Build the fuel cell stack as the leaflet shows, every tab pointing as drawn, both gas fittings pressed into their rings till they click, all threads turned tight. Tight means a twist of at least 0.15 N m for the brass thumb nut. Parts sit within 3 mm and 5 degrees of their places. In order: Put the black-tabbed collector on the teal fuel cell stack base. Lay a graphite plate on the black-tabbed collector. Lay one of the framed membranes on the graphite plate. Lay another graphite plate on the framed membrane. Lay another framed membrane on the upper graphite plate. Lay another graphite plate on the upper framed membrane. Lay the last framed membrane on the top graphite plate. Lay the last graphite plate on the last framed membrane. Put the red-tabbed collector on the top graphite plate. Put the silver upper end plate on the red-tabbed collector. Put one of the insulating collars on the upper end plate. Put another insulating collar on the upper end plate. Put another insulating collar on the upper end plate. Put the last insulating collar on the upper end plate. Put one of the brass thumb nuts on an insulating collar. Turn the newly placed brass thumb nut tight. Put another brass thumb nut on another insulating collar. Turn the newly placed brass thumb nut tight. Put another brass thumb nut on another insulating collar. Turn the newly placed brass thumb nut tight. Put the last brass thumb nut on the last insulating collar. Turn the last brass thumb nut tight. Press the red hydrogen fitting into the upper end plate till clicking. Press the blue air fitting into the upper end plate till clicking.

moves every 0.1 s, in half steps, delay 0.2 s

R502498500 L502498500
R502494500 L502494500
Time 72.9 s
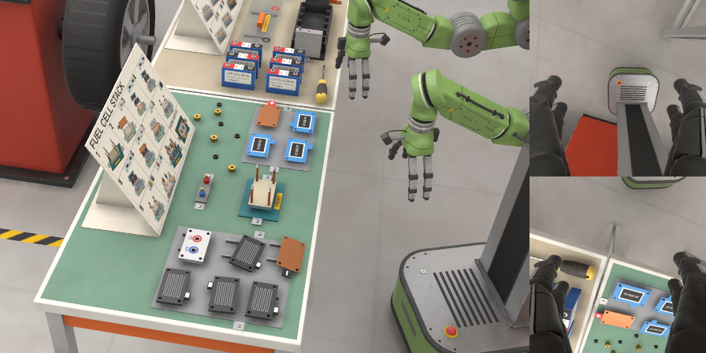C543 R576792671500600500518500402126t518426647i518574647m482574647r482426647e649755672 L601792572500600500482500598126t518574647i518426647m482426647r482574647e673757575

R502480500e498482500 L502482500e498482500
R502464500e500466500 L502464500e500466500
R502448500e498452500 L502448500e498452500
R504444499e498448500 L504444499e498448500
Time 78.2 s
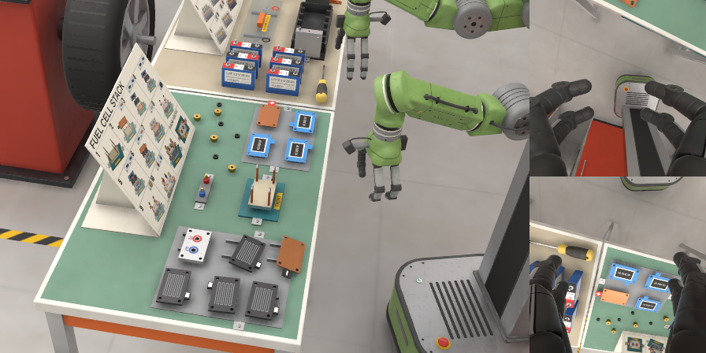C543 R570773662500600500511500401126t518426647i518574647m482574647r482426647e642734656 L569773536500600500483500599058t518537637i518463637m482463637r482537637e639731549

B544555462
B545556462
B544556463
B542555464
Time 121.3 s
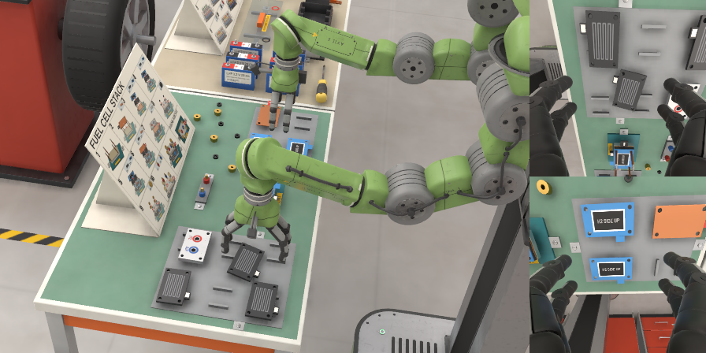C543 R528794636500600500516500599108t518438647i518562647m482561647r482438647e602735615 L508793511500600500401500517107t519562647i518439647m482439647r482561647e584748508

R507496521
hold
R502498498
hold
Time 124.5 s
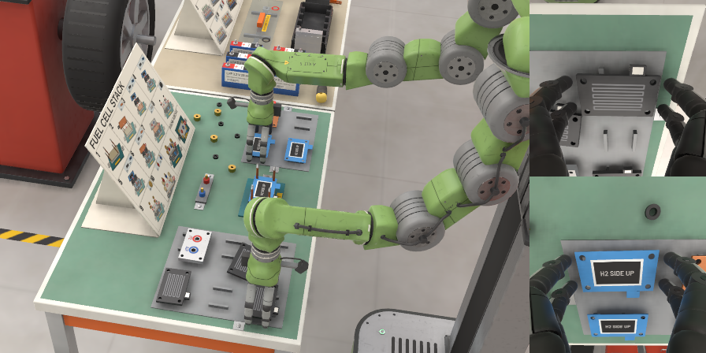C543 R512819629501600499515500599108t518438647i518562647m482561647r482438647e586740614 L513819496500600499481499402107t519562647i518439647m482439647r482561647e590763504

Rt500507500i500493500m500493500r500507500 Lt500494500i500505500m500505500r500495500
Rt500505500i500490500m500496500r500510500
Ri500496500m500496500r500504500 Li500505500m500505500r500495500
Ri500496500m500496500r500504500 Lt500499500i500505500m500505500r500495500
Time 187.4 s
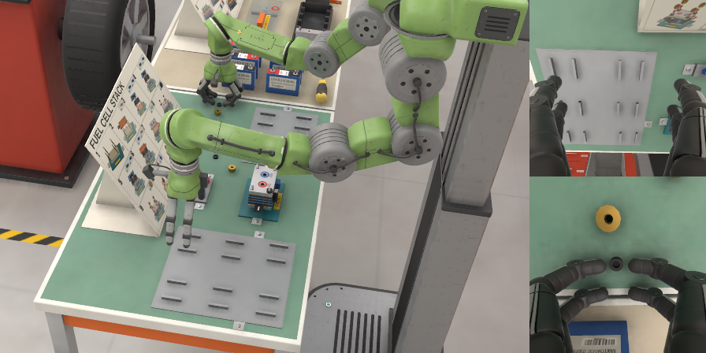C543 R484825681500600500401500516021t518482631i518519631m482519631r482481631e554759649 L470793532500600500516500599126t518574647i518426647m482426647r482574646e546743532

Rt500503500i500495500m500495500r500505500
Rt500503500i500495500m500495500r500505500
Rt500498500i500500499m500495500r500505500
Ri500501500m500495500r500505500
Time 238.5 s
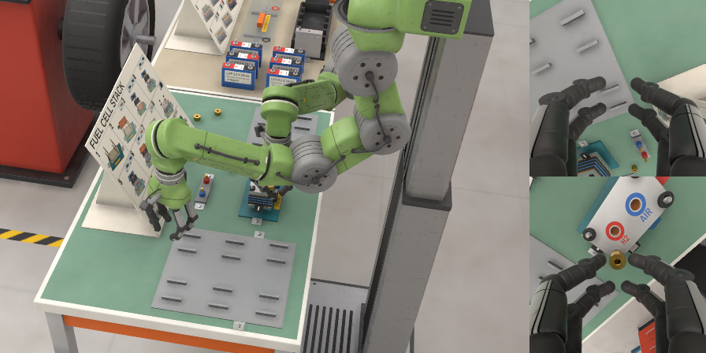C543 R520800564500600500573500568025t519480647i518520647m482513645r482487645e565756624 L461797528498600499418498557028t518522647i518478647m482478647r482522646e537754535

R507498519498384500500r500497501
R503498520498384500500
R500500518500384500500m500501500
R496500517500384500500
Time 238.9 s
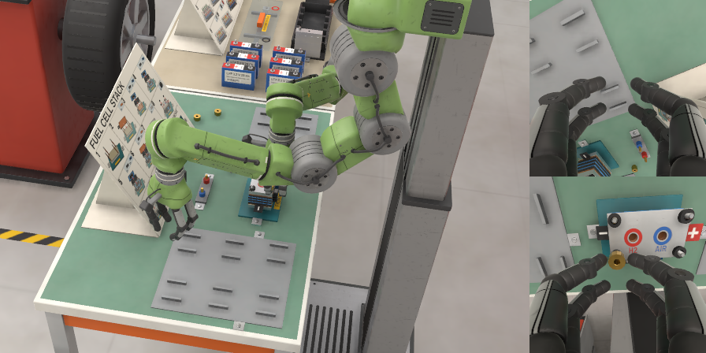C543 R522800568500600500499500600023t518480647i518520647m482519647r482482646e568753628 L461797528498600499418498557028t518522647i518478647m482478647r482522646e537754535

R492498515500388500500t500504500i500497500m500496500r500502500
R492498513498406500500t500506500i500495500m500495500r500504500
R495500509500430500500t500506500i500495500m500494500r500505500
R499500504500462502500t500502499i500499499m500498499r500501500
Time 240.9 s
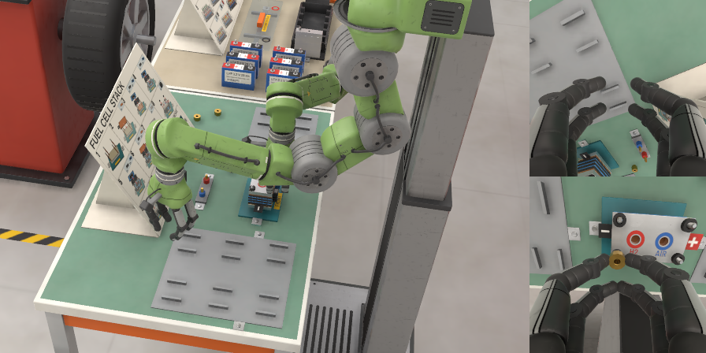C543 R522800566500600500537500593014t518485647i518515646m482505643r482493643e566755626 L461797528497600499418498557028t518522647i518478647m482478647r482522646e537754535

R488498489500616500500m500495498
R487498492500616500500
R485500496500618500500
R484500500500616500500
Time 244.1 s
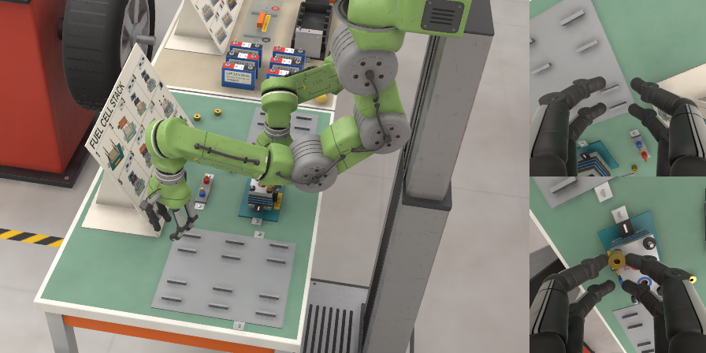C543 R520800572501600500413500550015t518484646i518515646m482508644r482494643e569748630 L461797528498600499418498557028t518522647i518478647m482478647r482522646e537753535

R509500495500564502500
R511498490500592500500
R510500486500610500500
R508500485500616500500
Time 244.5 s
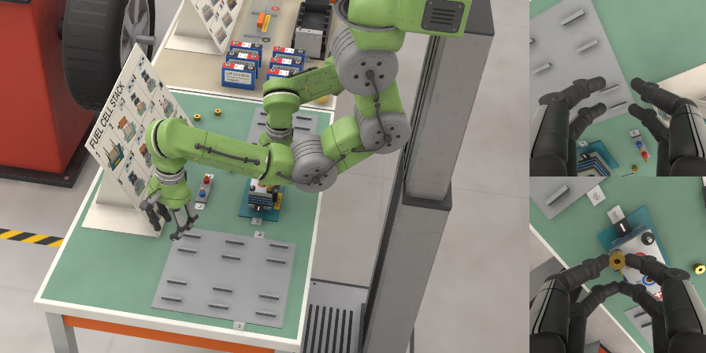C543 R521800571500600500433500574014t518485646i518515646m482506643r482495643e568750630 L461797528497600499418498557028t518522647i518478647m482478647r482522646e537753535

R506500483500618500500
R501500482500618500500
R498500482500618500500
R494500485500616500500
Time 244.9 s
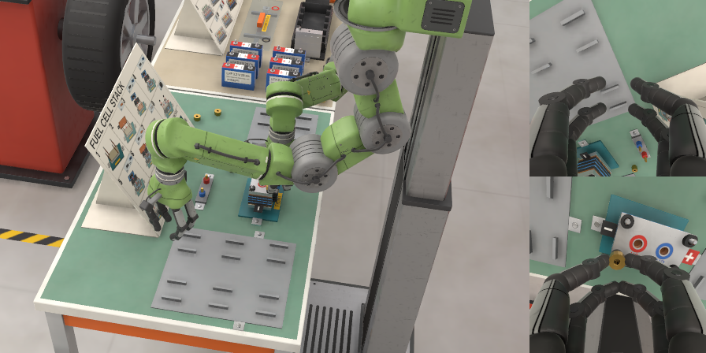C543 R522800567500600500508500600014t518485646i518515646m482506643r482495643e567754627 L461797528497600499418498557028t518522647i518478647m482478647r482522646e537753535

R490500487500616500500
R488500489500616500500
R485500492500616500500
R483500496500616500500
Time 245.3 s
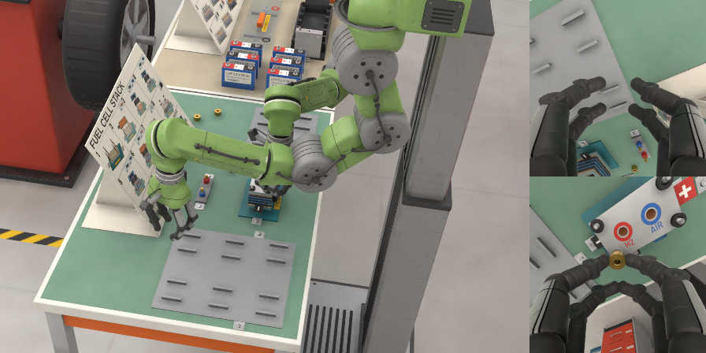C543 R520800564500600500584500554014t518485646i518515646m482506643r482495643e564757624 L461797528497600499418498557028t518522647i518478647m482478647r482522646e537753535

R484500500502616500500
R484500502502616500500
R487500506500604500500
R489498508500582502500
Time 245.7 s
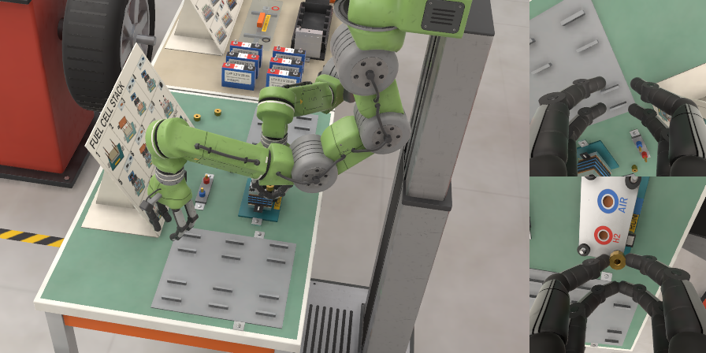C543 R517800563501600501599500485014t518485646i518515646m482506643r482495643e561760621 L461797527497600499418498557028t518522647i518478647m482478647r482522646e537753535

R497498505t500508497i500488496m500493497r500507497
R504500499500490500500t500499500i500499500m500499500r500501500
R510500497498442500500i500501500m500501500r500499500
R516500496500408500500t500499500i500501500m500501500r500499500
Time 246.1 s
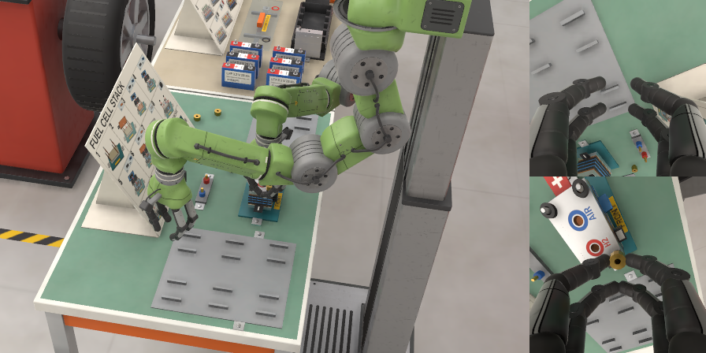C543 R515800564500600501582500443015t518485646i518516646m482507643r482495643e561761620 L461797527497600499418498557028t518522647i518478647m482478647r482522646e537753535

R520500499500390500500t500498500i500501500m500502500r500498500
R520498501500384500500i500501500
R519498505498384500500
R519498509498384500500i500501499
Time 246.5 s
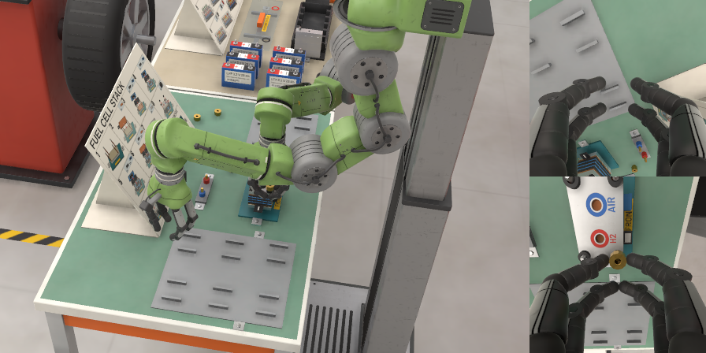C543 R518800563500600501599500514020t518482646i518518647m482509644r482493643e563759622 L461797527498600499418498557028t518522647i518478647m482478647r482522646e537753535

R518500514500384500500t500501499i500500499
R514500514500384500500t500501500m500504501r500495501
R512500516500384500500t500500501m500507502r500491502
R508498517498384500500t500499501i500500501
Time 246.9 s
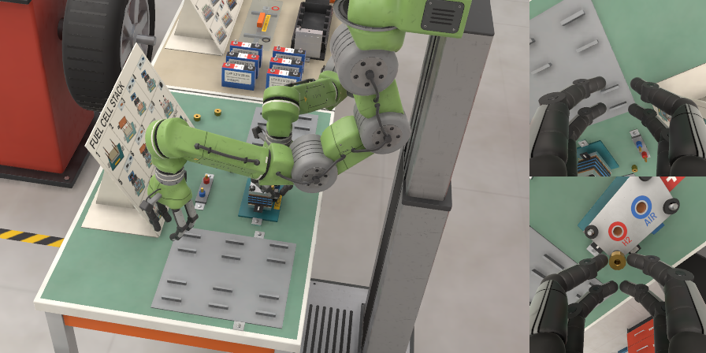C543 R521800565500600501565500576020t518482646i518519646m482510644r482492644e565756625 L461797528498600499418498557028t518522647i518478647m482478647r482522646e537753535

R505500520500384500500i500501501m500505502r500494502
R501500520500384500500t500499500m500504501r500496501
R499500518500382500500r500497501
R494498517498384500500
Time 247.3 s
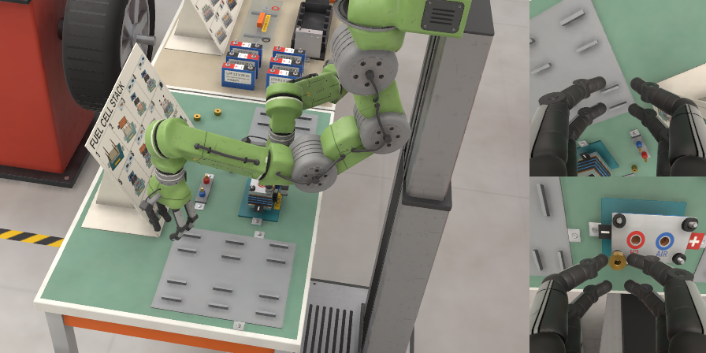C543 R522800568500600500489500599022t518481647i518519647m482517646r482483646e568752629 L461797528498600499418498557028t518522647i518478647m482478647r482522646e537753535

R492498513498396500500t500505500i500495500m500496500r500504500
R493498509500418500500r500504500
R497500506500446502500t500505500i500495500m500496500r500504500
R499500504t500503499i500495498m500497499r500503499e502488502 Le500502500
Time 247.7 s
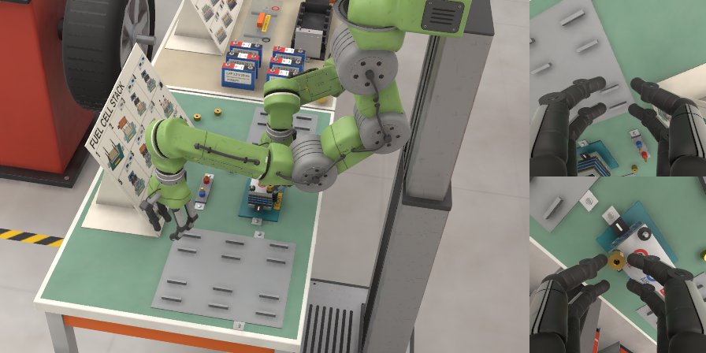C543 R520800571500600500419500559017t518483647i518517647m482516646r482484646e569749630 L461797528498600499418498557028t518522647i518478647m482478647r482522646e537753535

R500500502500494500500t500509496i500487494m500489495r500511495
Rt500515493i500479490m500482491r500518491
Rt500516493i500479490m500484492r500517492
R504498501500512500500t500517493i500477490m500488495r500513495
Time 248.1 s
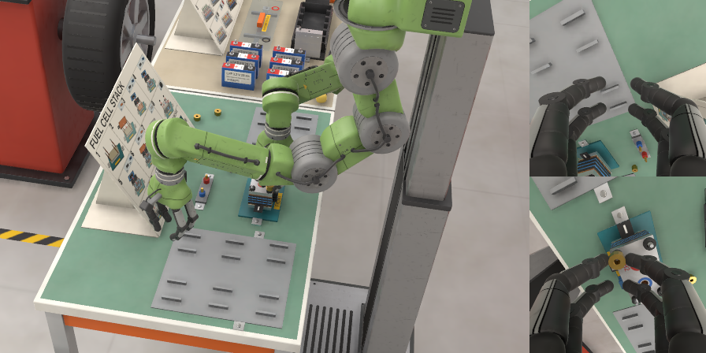C543 R520800571500600500413500550015t519484647i518515646m482509643r482491643e569747630 L461797528498600499418498557028t518522647i518478647m482478647r482522646e537754535

R508498499500534500500m500488495r500512495
R509498495500564500500
R511498490500592500500t500516493i500478490
R512498486500610500500t500515493i500480491m500490495r500510495
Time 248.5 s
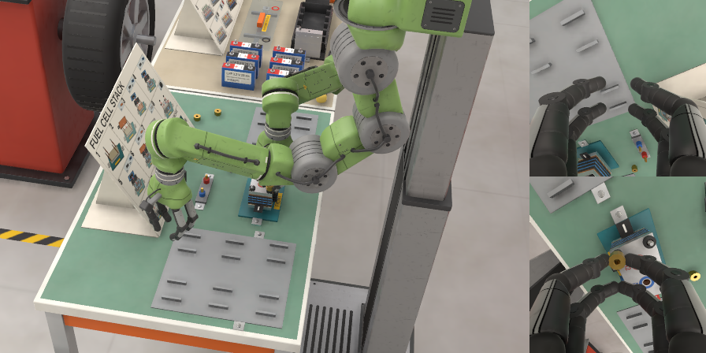C543 R520800571500600500422500563014t519485646i518515646m482506643r482495643e569748630 L461797528498600499418498557028t518522647i518478647m482478647r482522646e537754535

R510498484500616502500t500514494i500481492m500491496r500509496
R506498483500618500500r500508496
R502498484500618500500i500482492m500492496
R498498484500616500500i500482493r500507497
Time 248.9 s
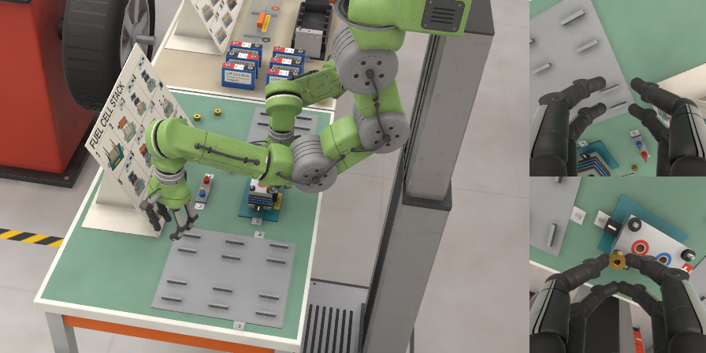C543 R522800568500600500487500599014t519485647i518515646m482506643r482495643e568752628 L461797528498600499418498557028t518522647i518478647m482478647r482522646e537754535

R494498485500616500500
R492498487500616500500t500513495m500493497
R488498489500618500500i500482493
R487498492500618500500t500512495i500483493r500506497
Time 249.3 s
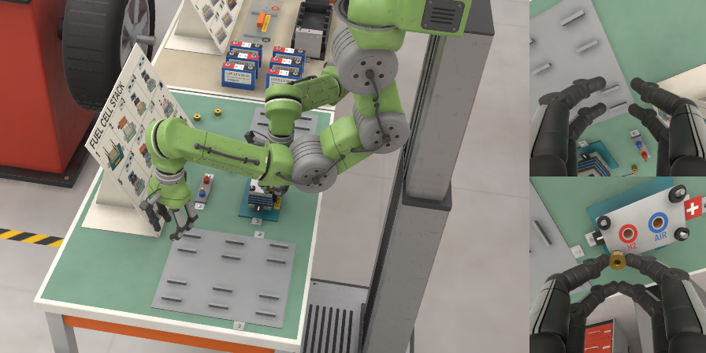C543 R521800565500600500564500577014t518485646i518515647m482506643r482494643e565756625 L461797528498600499418498557028t518522647i518478647m482478647r482522646e537754535

R485498496500616500500m500494497
R484498498502616500500t500511495i500484493r500505497
R484500502502616500500m500495498r500505498
R486498504500604502500t500511496
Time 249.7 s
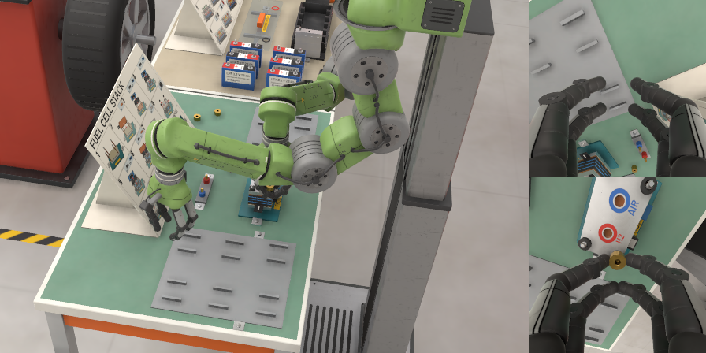C543 R518800563500600500600500505014t518485647i518515647m482506643r482494643e562759622 L461797528498600499418498557028t518522647i518478647m482478647r482522646e537754535

R491498505500582502500t500511495i500483493m500494497r500506497
Rt500506498i500491497m500497499r500503499
R502498500500490500500t500501500i500500501m500499500r500500499
R510498497500444500500t500499500i500501500m500501500r500499500
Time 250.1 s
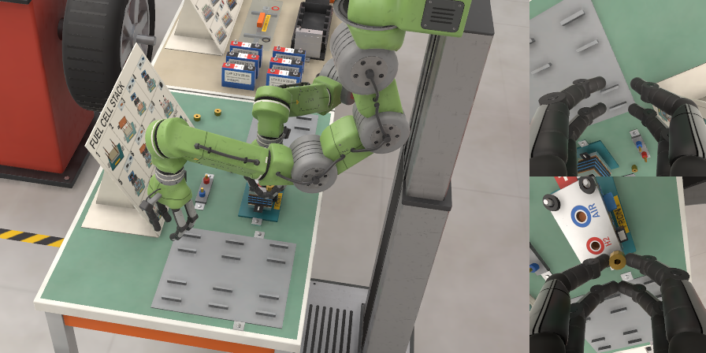C543 R515800564500600500581500442015t518485647i518515647m482506643r482494643e561761621 L461797528497600499418498557028t518522647i518478647m482478647r482522646e537754535

R516500496500408500500t500499500i500501500m500502500r500498500
R520500497500390500500t500498500i500501499m500503500r500498500
R520500501500384500500t500497499i500502499m500503500r500497500
R521500507500384500500i500502499
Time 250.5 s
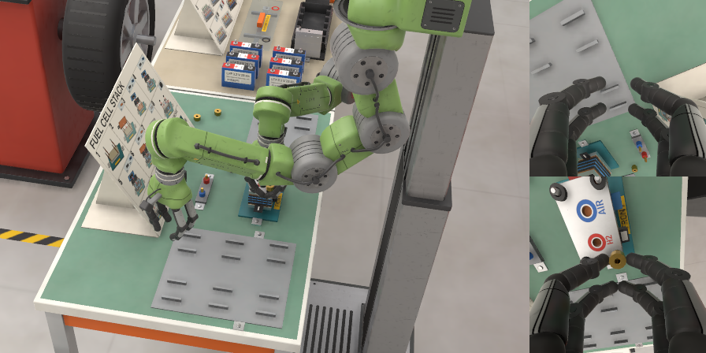C543 R516800563500600500599500483019t518483647i518518647m482508643r482492643e562759622 L461797527498600499418498557028t518522647i518478647m482478647r482522646e537754535

R519498509500384500500t500499500i500502500
R516498512498384500500i500501500m500505501r500495501
R514498514498384500500m500507502r500493502
R512500516500384500500m500507502r500493502
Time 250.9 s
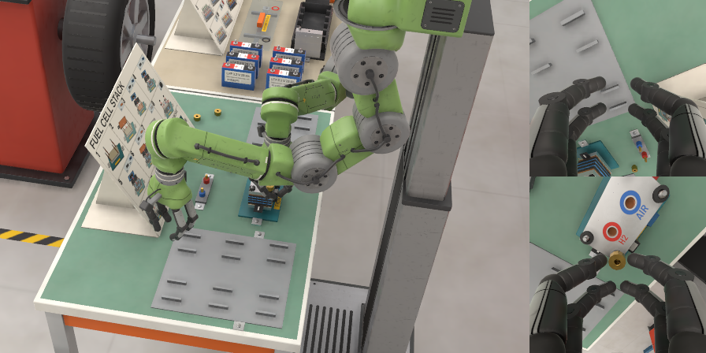C543 R520800564500600501579500561023t518480646i518520646m482510643r482489643e565756624 L461797528498600499418498557028t518522647i518478647m482478647r482522646e537754535

R509500519500382500500m500505502r500495502
R505500520500384500500
R501498520500384500500m500502501
R499498518500384500500
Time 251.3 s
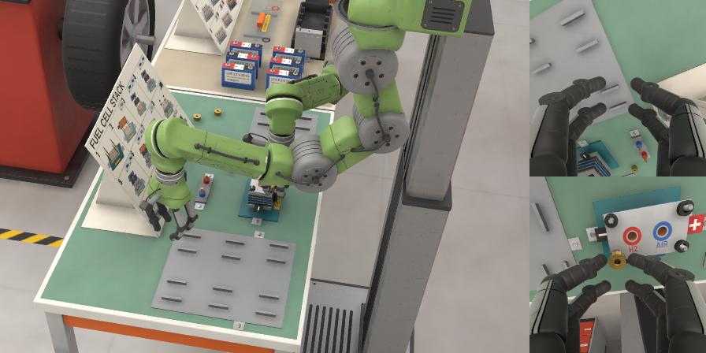C543 R522800567500600500509500600023t518481647i518520646m482518646r482482646e567752628 L461797528498600499418498557028t518522647i518478647m482478647r482522646e537754535

R494500517500384500500
R492500513500396500500t500505500i500495500m500495500r500504500
R493500509498418500500
R497498506498446500500t500505500i500495500m500495500
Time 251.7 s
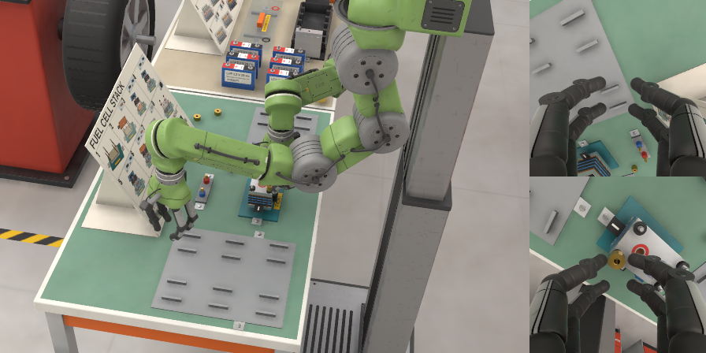C543 R520800571500600500428500569021t518482647i518519646m482518647r482482646e569749630 L461797528498600499418498557028t518522647i518478647m482478647r482522646e537754535

R499498504500476500500t500504499i500497499m500497499r500502500
Rt500509496i500488495m500489495r500510496
Rt500515493i500480491m500482492r500518492
R502500502500500502500i500480491m500484492r500516492
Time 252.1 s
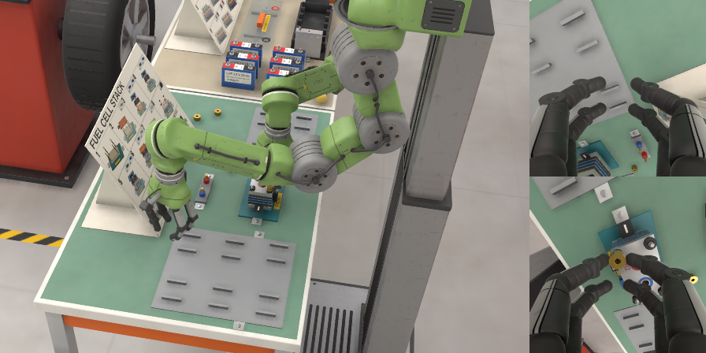C543 R520800571500600500413500550016t518484647i518516647m482513646r482486646e569748630 L461797528498600499418498557028t518522647i518478647m482478647r482522646e537754535

Rt500516493i500479491m500489495r500512495
Rr500511496
R502498500500512500500t500515494i500480492m500490496r500510496
R506498499500534500500m500491496
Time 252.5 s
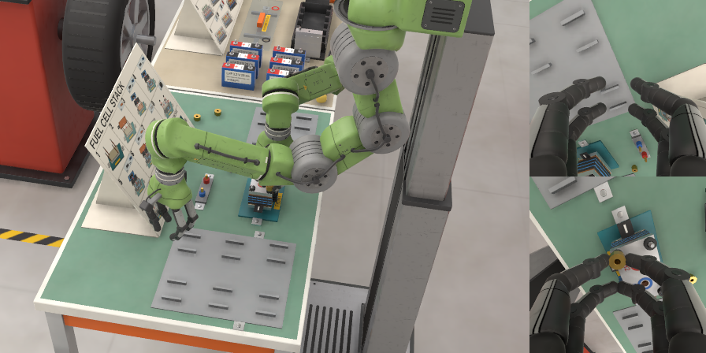C543 R520800571500600500413500550014t519485647i518515646m482505643r482494643e569748630 L461797528498600499418498557028t518522647i518478647m482478647r482522646e537754535

R509498495500564500500t500514494i500481492
R511498490500592500500i500483493m500492496r500508496
R510498486500610500500t500513495i500484494m500493497r500507497
R508498485500616502500i500485494m500494497r500506497
